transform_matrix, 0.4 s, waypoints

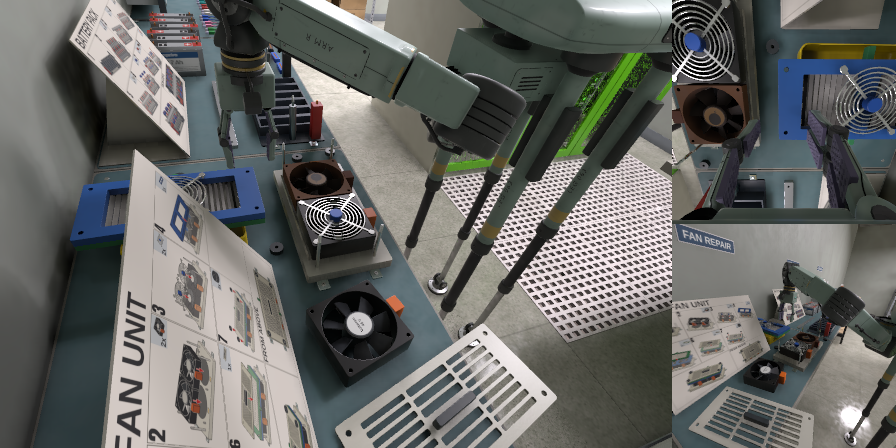R 711 72 147, 1 1 -100, 100 0 1, 60. Base. Camera 768 623 513, -29 -65 -70, -94 31 9
matrix: 0.003 1.000 0.014 0.711 1.000 -0.003 0.007 0.072 0.007 0.014 -1.000 0.147; gripper: 0.060
base: 0.000 0.000 0.000

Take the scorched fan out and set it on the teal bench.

matrix: 0.003 1.000 0.000 0.598 1.000 -0.003 0.000 0.058 0.000 0.000 -1.000 0.125
